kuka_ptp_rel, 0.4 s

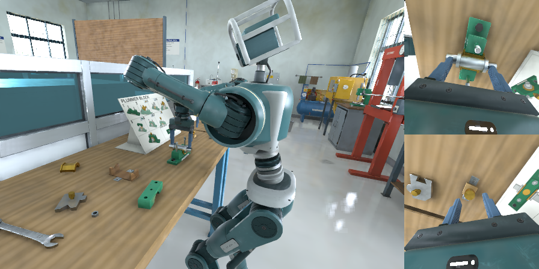R joints 110 57 -117 101 -81 78 -93, 463 -303 79, 1 0 -100, 72 69 0, 49. L joints 112 13 -113 110 105 -67 6, 356 5 75, 0 1 -100, 99 11 0, 83. Torso joints 355. Base. Camera -109 756 412, 41 -86 -31, -89 -44 6

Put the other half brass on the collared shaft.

R: PTP_REL {A1 -0.02, A2 0.07, A3 -0.03, A4 0.12, A5 -0.08, A6 -0.07, A7 0.06}
L: PTP_REL {A1 1.68, A2 0.18, A3 0.52, A4 0.07, A5 1.88, A6 -0.53, A7 -0.65}
L: GRIP(84.6)
